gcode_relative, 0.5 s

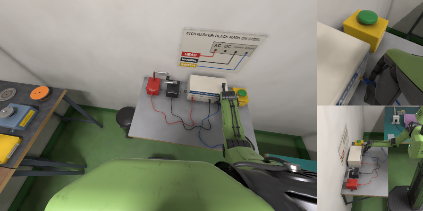R 549 -393 33, 34 26 -90, -2 -96 -29, 1, tips 16 35 106, 18 56 108, 7 45 63, -10 44 56. Base. Camera 113 3 763, 49 2 -87, 4 -100 0

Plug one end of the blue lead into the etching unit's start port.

G91 G1 X10.5 Y-0.4 Z0.6 A0.5 B-0.1 C-0.1 S0.0
M100 (thumb) 0.1 3.1 -2.9
M100 (index) 0.0 -2.3 -2.6
